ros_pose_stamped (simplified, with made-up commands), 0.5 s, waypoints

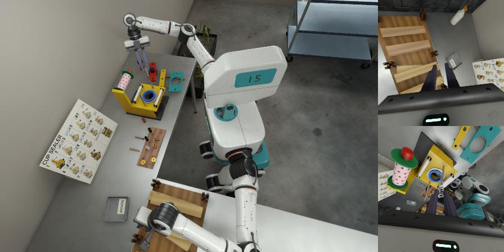R 421 -447 298, -4 50 -86, -100 -9 0, 18. L 484 379 308, 51 0 -86, 75 -50 44, 25. Base. Camera 231 449 1209, 1 -46 -89, -98 16 -9
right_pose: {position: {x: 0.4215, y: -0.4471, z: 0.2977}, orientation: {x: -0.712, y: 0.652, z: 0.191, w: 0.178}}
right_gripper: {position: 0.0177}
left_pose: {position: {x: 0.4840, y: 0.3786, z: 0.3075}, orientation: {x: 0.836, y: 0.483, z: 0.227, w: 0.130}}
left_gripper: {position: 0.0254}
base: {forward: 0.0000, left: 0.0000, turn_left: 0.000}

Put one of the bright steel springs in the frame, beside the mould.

right_pose: {position: {x: 0.4219, y: -0.4475, z: 0.2794}, orientation: {x: -0.712, y: 0.652, z: 0.191, w: 0.178}}
right_gripper: {position: 0.0000}
left_pose: {position: {x: 0.4843, y: 0.3788, z: 0.3069}, orientation: {x: 0.834, y: 0.486, z: 0.227, w: 0.128}}
base: {forward: -0.0001, left: -0.0001, turn_left: -0.001}
